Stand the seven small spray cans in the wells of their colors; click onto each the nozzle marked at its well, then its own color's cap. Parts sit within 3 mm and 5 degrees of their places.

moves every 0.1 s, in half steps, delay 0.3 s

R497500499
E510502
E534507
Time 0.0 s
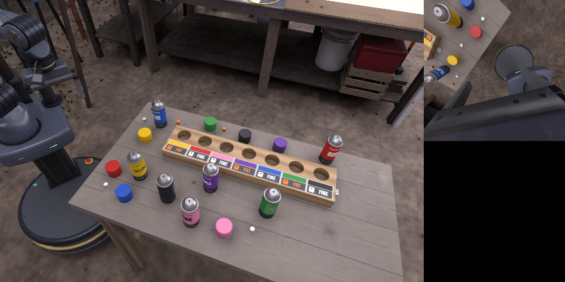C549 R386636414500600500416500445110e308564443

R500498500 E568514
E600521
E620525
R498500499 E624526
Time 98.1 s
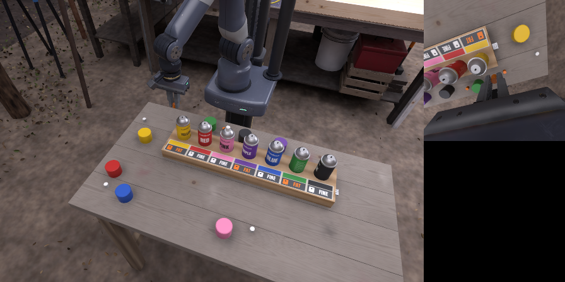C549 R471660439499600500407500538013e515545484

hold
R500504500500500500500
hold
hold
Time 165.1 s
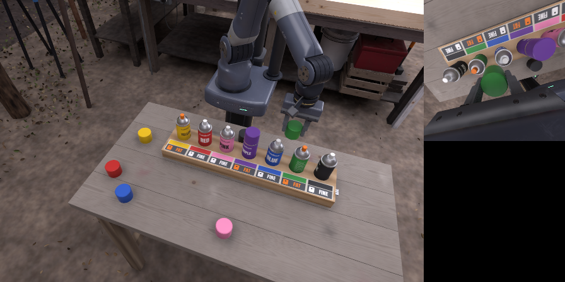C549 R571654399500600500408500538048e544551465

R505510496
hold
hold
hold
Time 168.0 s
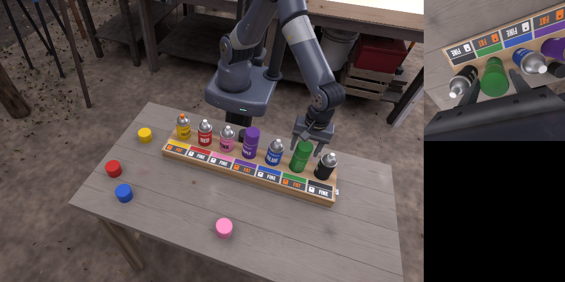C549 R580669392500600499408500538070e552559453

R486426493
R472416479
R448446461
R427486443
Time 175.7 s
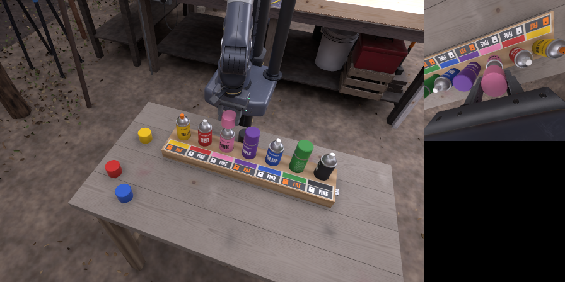C549 R518657416500600500408500538048e527545480

hold
hold
R498500501
R497502499
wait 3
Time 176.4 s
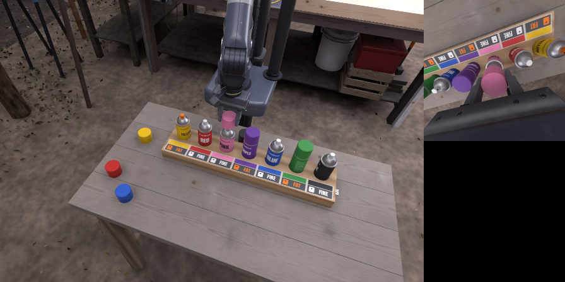C549 R518657415500600500408500538048e527545480

R501514502
R501530502
R498536501
R498536501
R499532503
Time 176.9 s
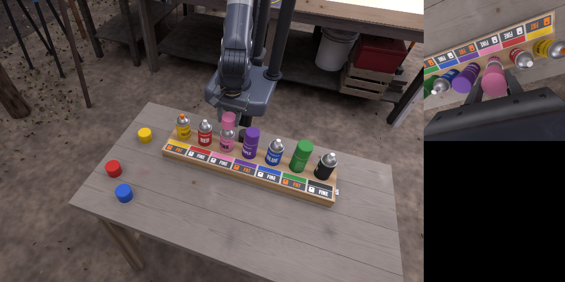C549 R518658415500600500408500538048e526545478

R501526502500500500490
R500528500
R498530501
R498526501
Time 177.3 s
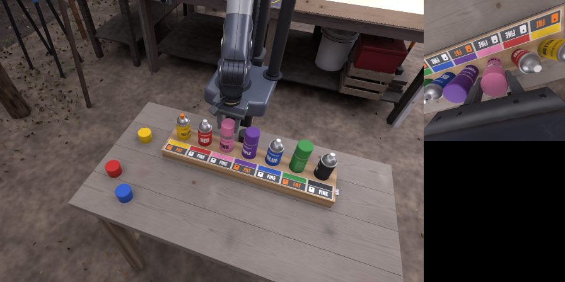C549 R518666415500600500408500538050e526547472

hold
hold
R498512501
R498502501500500500519
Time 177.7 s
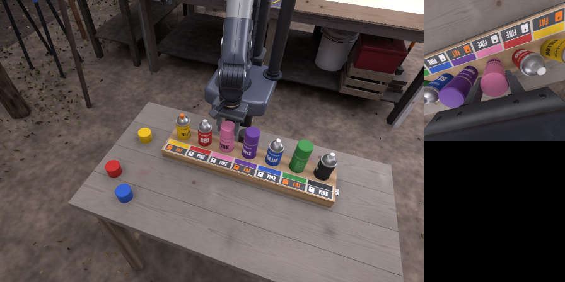C549 R518669415500600500408500538051e525547470

R498500501
hold
hold
R501492502500500500504
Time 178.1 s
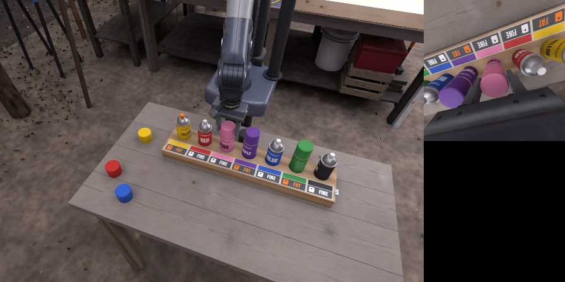C549 R518669415500600499408500538060e525548471

R501472502
R498448501
R493424503
R481412506
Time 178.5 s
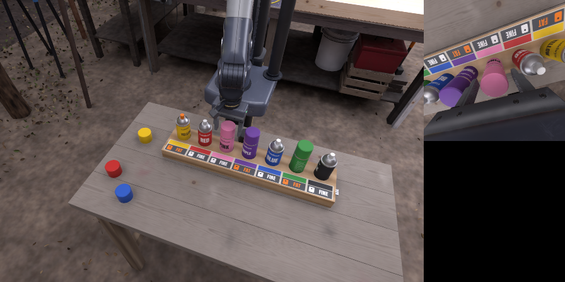C549 R518668415500600500408500538074e525547471

R450438514
R416472521
R400498525
R398508526
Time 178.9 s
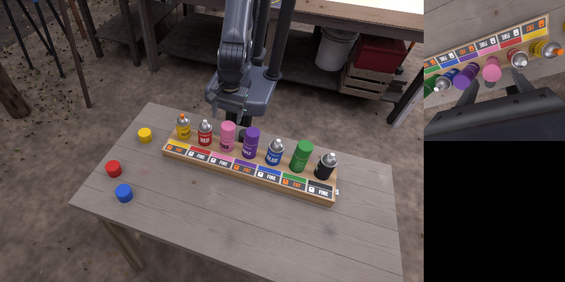C549 R515652416500600499408500538074e527544482

R396510527
R396512527
R396512527
R396514525
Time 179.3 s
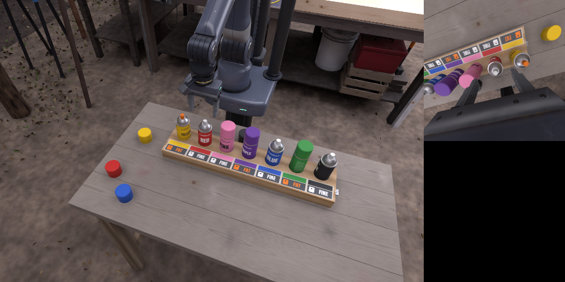C549 R494651421500600499408501538074e523544484

R398518524
R400524525
R402534524
R408544522
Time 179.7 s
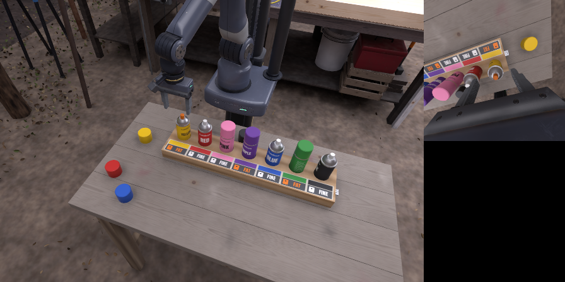C549 R472653427501600499408501538074e515546481

R416556521
R426568519
R439582516
R453588512
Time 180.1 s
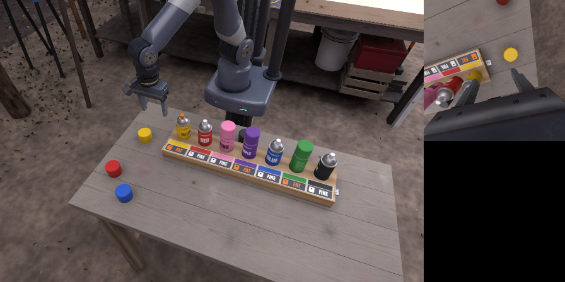C549 R451661432500600499408501538074e503550476

R471584507
R486570503
R496552501
R499532503
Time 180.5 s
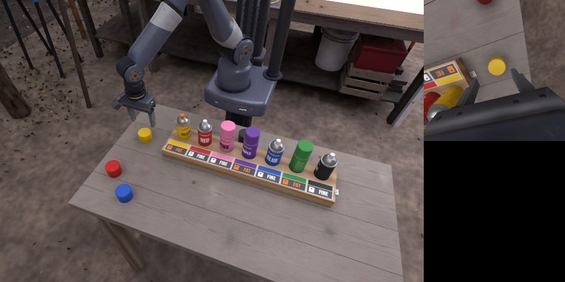C549 R439679435500600500408500538074e488559469

R501514502
hold
hold
R500500500
